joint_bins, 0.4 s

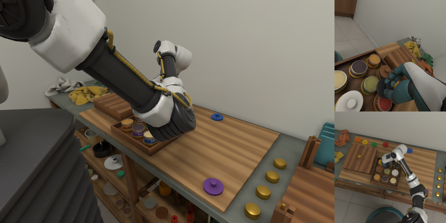R joints 20 33 97 66 -94 -53, 468 -312 119, 0 0 -100, 42 91 0, 10, tips 15 34 125, 25 59 126, 6 59 125, -10 43 56, -22 42 51. Torso joints 400. Base. Camera -259 -351 456, 89 -1 -45, -3 -100 -3

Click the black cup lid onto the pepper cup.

107 172 121 166 159 123 0 128 128 128 128 128 128 128 128 128 128 128 128 128 128 128 128 128 128 128
